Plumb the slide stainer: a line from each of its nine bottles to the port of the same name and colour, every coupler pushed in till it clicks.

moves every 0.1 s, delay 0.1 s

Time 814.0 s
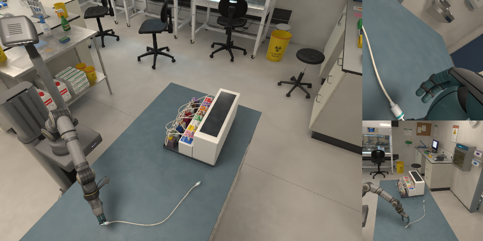C546 R402760345497600499537500407036t512515605i520564605m505563605e352683430

hold
hold
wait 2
R500499505503501498500t500498500i500502500m500502500
R502498512508501495500
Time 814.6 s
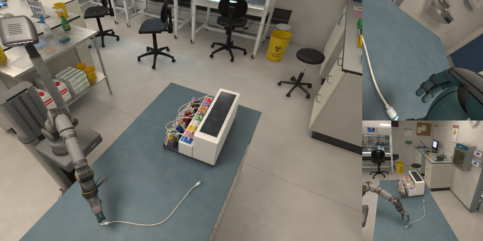C546 R402755346497600499537500407036t512515605i520564605m505563605e351681431

R506492525515500489500
R512485536520498483500
R521475543521495477500
R530465544518491472500
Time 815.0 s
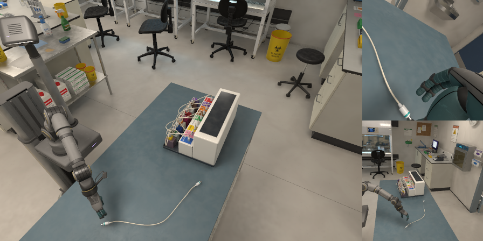C546 R403754350503600508537506407039t512514604i520566605m505565605e347679431

R537456536510488469500
R540451525502487468500
R538451510493489469500
R533454496487493472500
